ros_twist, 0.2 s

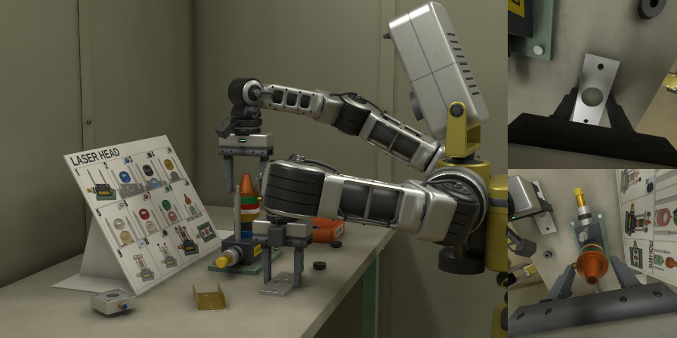R 492 12 168, 0 0 -100, 100 -2 0, 66. L 366 148 14, -1 0 -100, -100 1 1, 52. Base. Camera -50 1498 441, 33 -93 -14, -94 -33 0

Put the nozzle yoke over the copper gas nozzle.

right_twist: {linear: {x: 0.000, y: 0.000, z: 0.003}, angular: {x: 0.00, y: 0.00, z: 0.00}}
right_gripper: {position: 0.066}
left_twist: {linear: {x: 0.000, y: 0.000, z: 0.000}, angular: {x: 0.00, y: 0.00, z: 0.00}}
left_gripper: {position: 0.042}
cmd_vel: {linear: {x: 0.000, y: 0.000}, angular: {z: 0.00}}
